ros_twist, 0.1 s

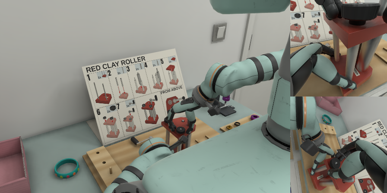R 398 -176 158, -1 -1 -100, 81 59 -1, 33, tips 12 17 104, 17 63 105, 3 62 105. L 435 -176 36, -1 -68 -74, -100 0 2, 76, tips 16 5 104, 20 -81 107, 6 -84 107. Base. Camera -91 240 614, 76 -45 -48, -51 -86 0

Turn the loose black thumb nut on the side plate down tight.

right_twist: {linear: {x: -0.001, y: -0.006, z: 0.006}, angular: {x: 0.04, y: 0.05, z: 1.60}}
right_gripper: {position: 0.033}
right_thumb: {thumb_x: 0.000, thumb_y: 0.000, thumb_z: 0.000}
right_index: {index_x: 0.000, index_y: 0.000, index_z: 0.000}
right_middle: {middle_x: 0.000, middle_y: 0.000, middle_z: 0.000}
left_twist: {linear: {x: 0.000, y: 0.000, z: 0.000}, angular: {x: 0.00, y: 0.00, z: 0.00}}
left_gripper: {position: 0.061}
left_thumb: {thumb_x: 0.000, thumb_y: 0.000, thumb_z: 0.000}
left_index: {index_x: 0.000, index_y: 0.000, index_z: 0.000}
left_middle: {middle_x: 0.000, middle_y: 0.000, middle_z: 0.000}
cmd_vel: {linear: {x: 0.000, y: 0.000}, angular: {z: 0.00}}
